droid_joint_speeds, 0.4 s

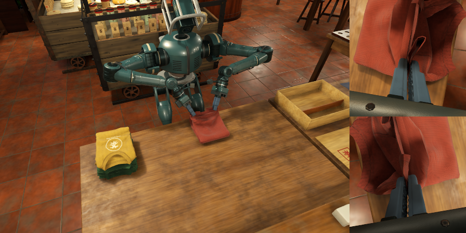R joints 112 49 -113 127 -108 46 -8, 443 -82 881, 44 43 -79, 88 -2 48, 4. L joints 97 45 -95 126 -112 57 -8, 442 49 881, 43 -44 -79, -88 0 -48, 4. Torso joints 261. Base. Camera 1260 -441 1691, -70 22 -68, 32 95 -2

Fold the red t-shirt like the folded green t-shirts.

[-0.18, 0.05, -0.04, 0.19, -0.57, 0.04, 0.33, 0.96, -0.16, 0.03, -0.08, 0.19, -0.51, 0.00, 0.26, 0.96, 0.000, 0.000, 0.000, 0.000]
